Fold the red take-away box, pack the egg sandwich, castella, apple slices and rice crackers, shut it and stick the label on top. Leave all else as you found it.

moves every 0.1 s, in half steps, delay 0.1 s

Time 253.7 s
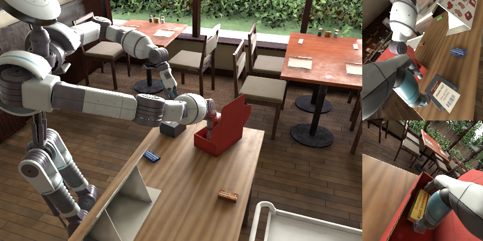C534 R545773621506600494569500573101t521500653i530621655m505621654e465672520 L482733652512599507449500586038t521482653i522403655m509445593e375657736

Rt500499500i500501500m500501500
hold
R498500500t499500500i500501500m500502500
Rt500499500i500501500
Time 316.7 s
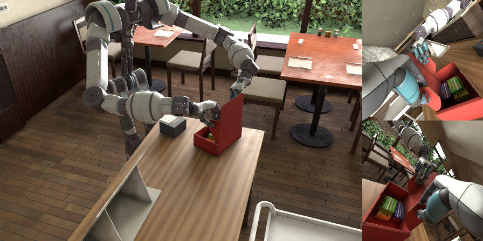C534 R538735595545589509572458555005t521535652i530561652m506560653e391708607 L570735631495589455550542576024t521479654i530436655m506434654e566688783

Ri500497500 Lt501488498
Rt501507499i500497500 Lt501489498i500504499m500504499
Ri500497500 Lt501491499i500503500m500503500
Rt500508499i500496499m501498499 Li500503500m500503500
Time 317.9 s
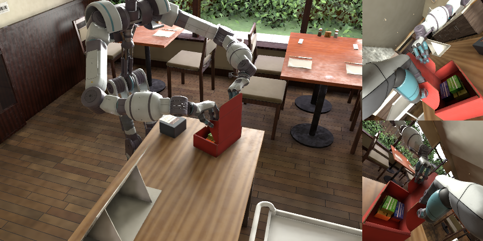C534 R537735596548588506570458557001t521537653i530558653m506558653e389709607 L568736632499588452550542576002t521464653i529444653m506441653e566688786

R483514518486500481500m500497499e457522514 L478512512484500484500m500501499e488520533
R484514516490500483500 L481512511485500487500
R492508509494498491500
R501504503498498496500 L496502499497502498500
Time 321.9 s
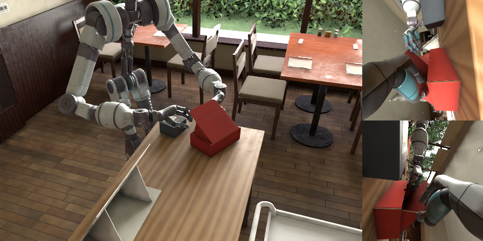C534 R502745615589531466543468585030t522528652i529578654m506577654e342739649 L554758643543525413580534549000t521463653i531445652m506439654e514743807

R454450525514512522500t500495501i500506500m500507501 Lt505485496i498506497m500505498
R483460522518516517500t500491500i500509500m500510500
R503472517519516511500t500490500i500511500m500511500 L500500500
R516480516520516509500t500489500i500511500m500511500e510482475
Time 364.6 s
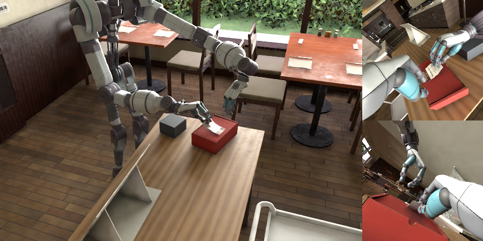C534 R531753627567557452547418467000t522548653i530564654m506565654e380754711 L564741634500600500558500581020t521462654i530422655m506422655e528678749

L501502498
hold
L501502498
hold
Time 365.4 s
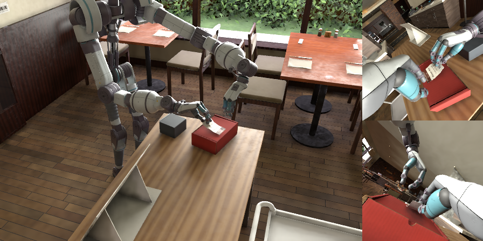C534 R531753627567557452547418467000t522548653i530564654m506565654e380754711 L561743631500600499558501581020t521462654i530422655m506422655e526678747

L444548436
L457554461
R501500503 L473562490e482522488
L490556506e491520500
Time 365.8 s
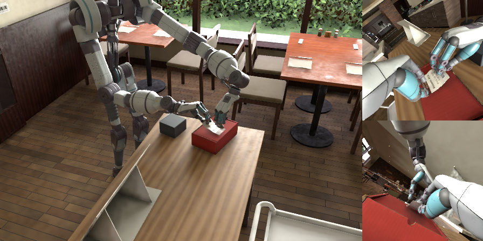C534 R531753626567557452547418467000t522548653i530564654m506565654e380754711 L551754620500600500559500581020t521462654i530422655m506422655e516680734

L498540504
L498520499
R500504500t500505499m500499500
R509504512t500502500i500499500m500499500e504502505
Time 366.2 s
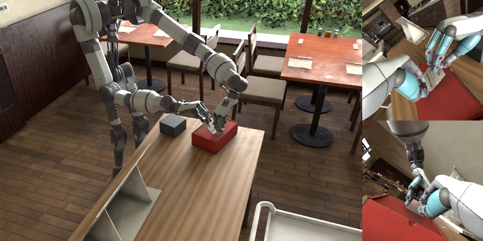C534 R531753627567557452547418467000t521548653i530565654m506564654e381754711 L550759621500600500558500581020t521463653i530422655m506422654e514682733

R520500527t500499500i500501500m500501500e507502508
R506500531e489506503
R483502527t502499500m500502500e464510492 Lt501498499
R465498522503500504500i500501500m500502500e442508469 L502518501
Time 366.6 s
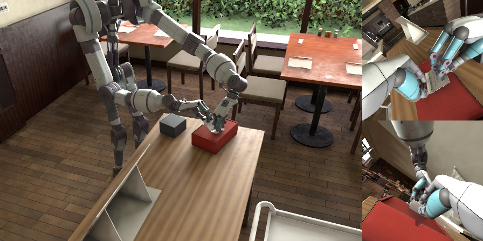C534 R532754632566557452547418467000t521545653i530566655m506565654e381754713 L550759621501600500559499581021t521463653i530423655m506422654e514682733

R462490525507500508500t501498499i500503500m500504500e433500443
R461476527512500516500t501494499i500509500m500509500 Lt501498500
R463472528517498523500t501489499i500512500m500511500 L504518502500498500500i500496501
R474482518514498521500t500487499i500511500m500511500
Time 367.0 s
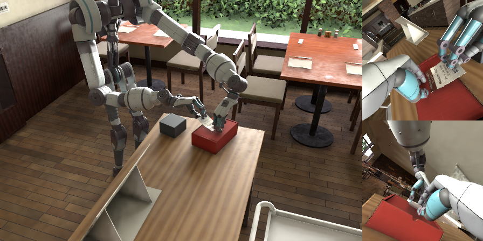C534 R523751638562565455552424462011t522541653i530571654m506572654e368754703 L550759621500600500558500581021t522463653i530423655m506422654e514682733

Rt500489500i500507500
R503502499t500493500
Lt501498500
hold
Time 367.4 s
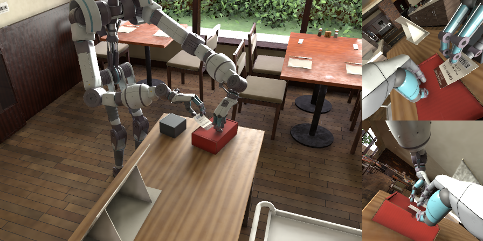C534 R521750640557571459558429459032t522528652i530581654m506581654e363751693 L550759621501600500558500581021t521463653i530422655m506422654e514682733

Rt500501500
R503500495t500502501 Lt500498500
R503502495t500503501
Rt500503501
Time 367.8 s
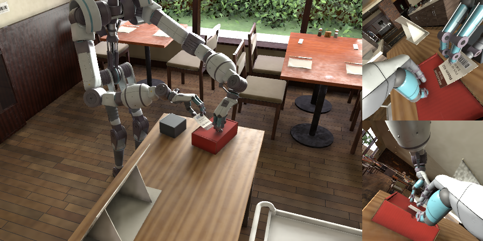C534 R521750640557571459558429459032t522529653i530581654m506581654e363751692 L550759621501600500558499581021t522462653i530421655m506422654e514682733

Rt500503500
Rt500503500
hold
R504502497t499502500
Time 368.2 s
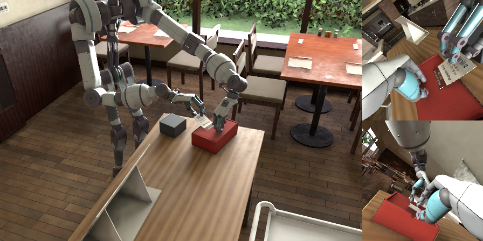C534 R521750639557571459558429459028t522532653i530581654m506581654e363751692 L550759621501600500558499581020t522462653i530421655m506422654e514682733

Li501500500m500500501
hold
Lt500499500i500501500
Ri500498500m500498500 L502510501
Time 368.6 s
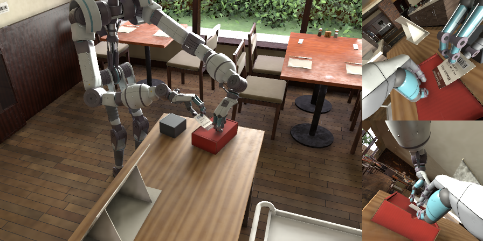C534 R521750639557571459558429459027t521534653i530581654m506581654e364751692 L550759621501600500558499581021t522462653i531421655m506422655e514682733

Ri500496500m500496500 L504486502
Ri500496500m500496500 L512456504
Ri500496500m500496500 L533430506
Ri500496500m500496500 L545430513t500501500m500500499
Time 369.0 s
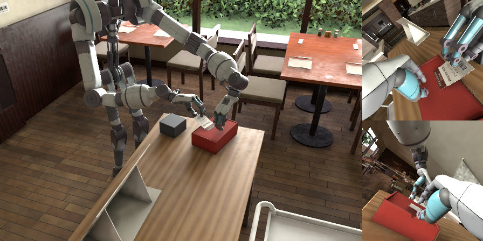C534 R522750639557571459558429459023t521534653i530577654m506577654e364751692 L552753621501600500558500582019t522461653i530422655m506421655e517682736

Ri500496500m500496500 L529462509
Ri500495500m500496500
Ri500495500m500496500
R501502498i500495500m500496500
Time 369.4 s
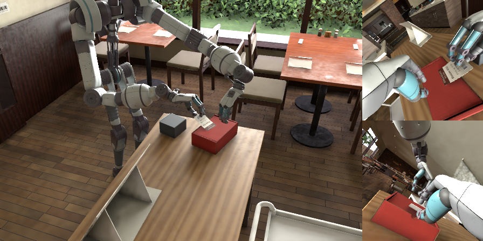C534 R521750639557571459558429459018t521534653i530571655m506572654e364751692 L557746622500600500558500582020t522462653i530422655m506422654e518677735

Ri500495500m500496500
Ri500495500m500496500
Rm500495500
Rt501505499i500499499m500501500
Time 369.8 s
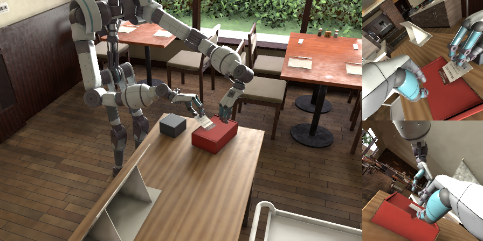C534 R522750639557571459558429459012t521534653i530565655m506567654e364751692 L557746622500600500558500582020t522462653i530422655m506422654e518676735

R499504502t501509498i500498498m500501499
R498506504t501511498i499497498m500500499 L499506502
hold
Rt500505499i500497499m500498499
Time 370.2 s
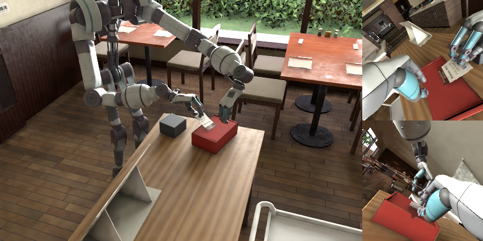C534 R521750639557571459558429459001t522543652i529562653m506566653e363751692 L557746622500600500558500582020t522462653i530422655m506422654e518677735

Ri500497500m500498500
hold
R501492494497498496500t500503499i500496499m500498500
R509462480492494489500t500504500
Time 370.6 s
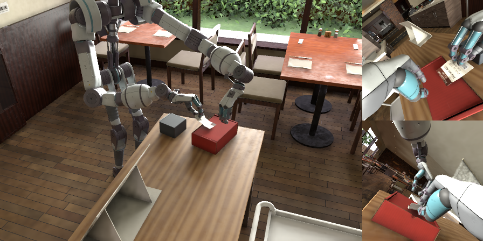C534 R521750639558571459558429459000t522544652i529561653m506565654e363751692 L557746622500600500558500582020t522462653i530422655m506422654e518677735

R519446465489492483500t500505499
R529458454491492484500i500496499m500498499
R537482452492492489500t501505499m500497499
R541490449494492490500i499495499
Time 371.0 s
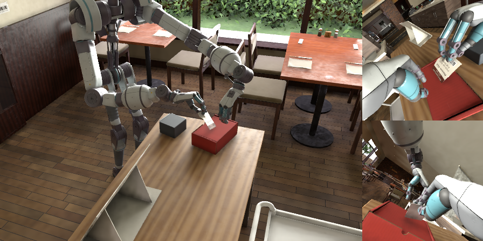C534 R526741632566562458552421467000t522545652i530561654m506564654e366750690 L557746622500600500558500582020t522462653i530422655m506422654e518677735

R539500457496494491500t501506499
R527522471t501507498i500495498m500498500
R514540487t501508498i500494498
R502546501m500497499 L500500500
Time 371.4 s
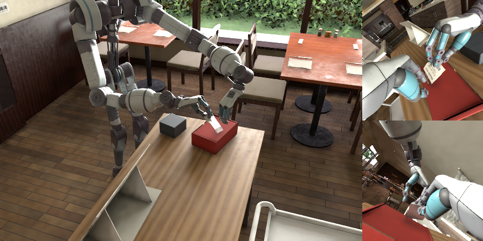C534 R533743624570558459550418471000t522544652i530560654m506563654e374748689 L557747622500600500558500582020t522462653i530422655m506422654e518677735

R489546508
R483544511m500497499
R484536509
R492520507
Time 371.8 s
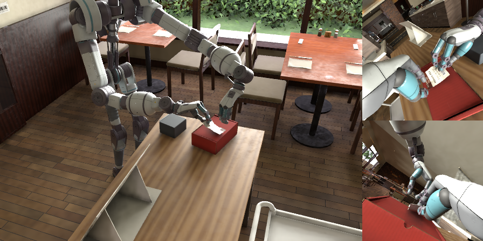C534 R531752626571558459550418471000t522544653i530559654m506562654e374751696 L557747622500600500558500582020t522462653i530422655m506422654e518677735

hold
hold
hold
L471518478
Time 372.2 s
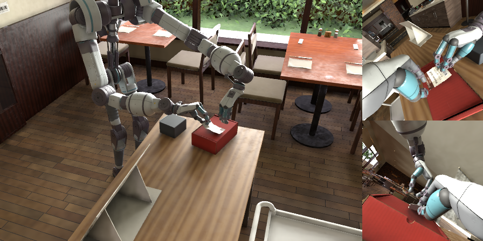C534 R531754626570557458549418471000t522544653i530559654m506562654e374752699 L557747622500600500558500582020t522462653i530422655m506422654e518677735

L448534458
L444556465
L464562487
L485558503
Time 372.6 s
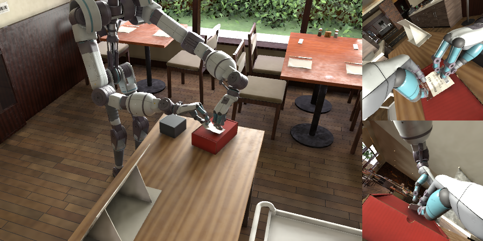C534 R530754626570558458549418470000t522544653i530559654m506562654e374752699 L548754616500600500558500582020t522462653i530422655m506422654e513679730

R503500504 L496540503
L502522501
Lt499500500i500499500
L502522501m500500501
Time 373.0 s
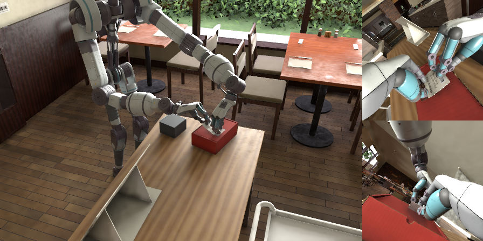C534 R530754626571557458549418471000t522543653i530560654m506561653e374752699 L547759617500600500558500581020t522462653i530423654m506422654e510681728

Li499498500
hold
hold
Rt501507498i500495498 Li500499501m500499501
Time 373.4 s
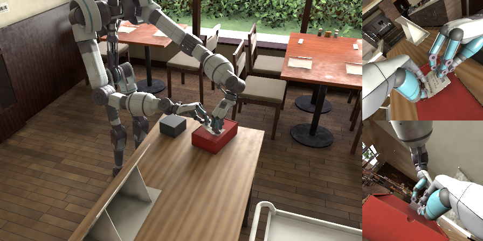C534 R530754626570558458549418470000t522543653i530560654m506560653e374752700 L547759617501600500558500581020t522463653i529422654m506422654e510681728

Rt500503500i500499500
Rt500499500i500501500m500501500
hold
Rt500500499m500502500
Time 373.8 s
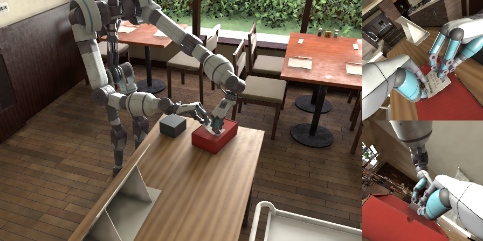C534 R530754627570558458549418471000t521541654i530559654m506561653e374752700 L547759617500600500558500582020t522463653i529422655m506422654e510682728

Rt501500499i500504501m500502500 Li501498500
Rt501499499i500510503m500504500 Lm500498501
Rt501496499i500514501m500509500 Lt499499501
Rt501491500i500521500m500514501 Lt498499501i500499501
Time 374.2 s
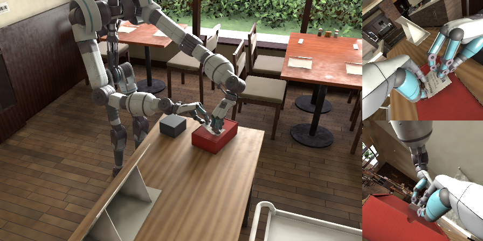C534 R530754627570557458549418471004t521539653i529562655m506564653e374752700 L547759617500600500558500582021t522462653i530421654m506422654e510682728

Rt501489500i500517499m500514501
Rt501490500i500510500 Lt498500500
R501500498500500500500 Lm499499501
Rm500502500
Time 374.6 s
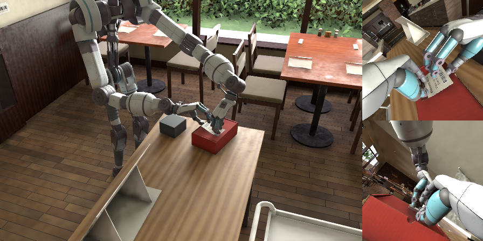C534 R531754626571557458549418471033t521527653i529581654m506580654e375752700 L547759617500600500558500582020t522462654i530421655m506422654e510681728

Lt498500500
Rt500499500 Li500500499
Rt500501500
Lm500498501
Rt500502500 Lt498500499
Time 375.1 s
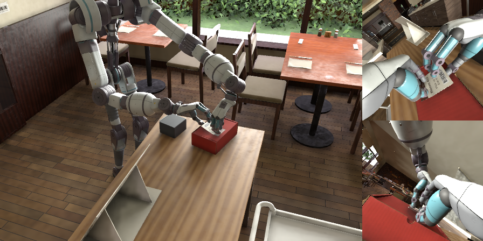C534 R530754627571557458549418471034t521526653i529581654m506581654e375752700 L547759617501600500558500582020t522462654i530422654m505422654e510681728

Rt500502500 Lt497501499
Rt500502500
R499504497t500502500 Lt498501500i500498501
R490504506e482502495 Lt499497500i500501500m501500500
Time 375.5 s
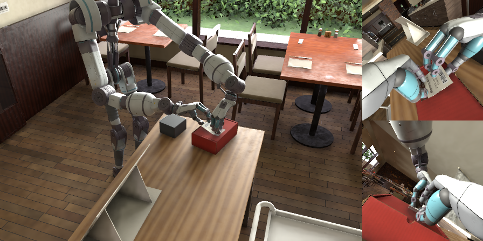C534 R530754627571557458549418471032t522529653i529581654m506581654e374752700 L547759617501600500558500582021t522463653i530421654m505422654e510682728

R475504516t500501500 Lt500493499i500503499m500502500
R464500524503500504500 Lt500491498i500505498m500503499
R461496527505500507500t500501500
R463484523509500516500 Li500502500
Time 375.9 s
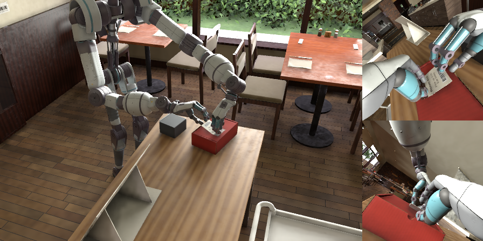C534 R525753630570558459550419470031t522530653i529581654m506581654e368753699 L548759617501600500558499582014t522459652i530425653m506424653e510681728

R464480524515498526500t499502500 Lt500496499
R474486515513498523500t499502500 Li500499500
R487500507t500503500 Lt499497500m500499501
Rt500503500 Lt499499500i500498501
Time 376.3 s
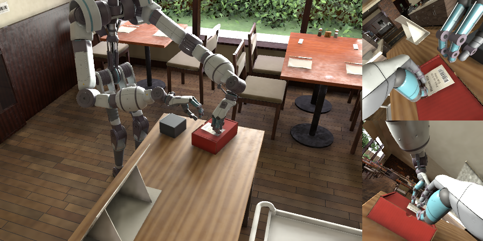C534 R518751635561570464560429465028t521532653i529581654m506581654e357747681 L548759617501600501558499582013t523458652i530426653m506425653e510681728

hold
Lt500499500i500499501m500498501
Lt499500501
Lt499501501i500498501
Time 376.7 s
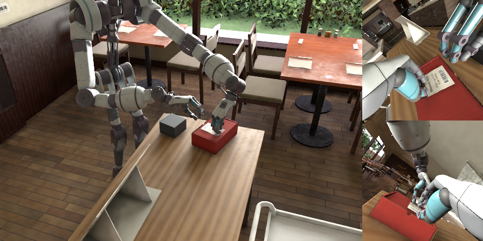C534 R518750635561570464561429465026t521535653i529581654m506581654e356746680 L547759617501600500558499582014t522459652i530425654m506425653e510681728

R506504494
R506504494 Lt499501500
Lt499502500m500498500
hold
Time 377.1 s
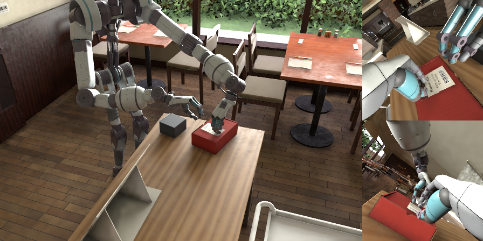C534 R518750635561570464561429465026t521535653i529581654m506581654e356746680 L547759617501600500558499582015t522460653i530424654m506424654e510681728

hold
R491478470503500506500t500498500i500503500m500503500 L497502501e514504517
R480456444507500513500 L492486502e529506534
R473438429509500514500t500494500i500506500m500506500 L479478514
R470448434510500515500t500492500i500508500m500507500 L461478527t500501501i500499500
